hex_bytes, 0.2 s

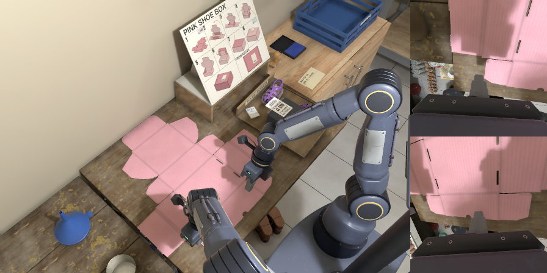R 148 1062 570, -21 95 -23, 65 31 70, 0. L -18 1062 389, -7 99 -8, 67 10 73, 0. Base. Camera 1124, 0 81 59, 100 0 0

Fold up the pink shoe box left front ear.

80181F872800800800FF980080888A800800800FF9800800800
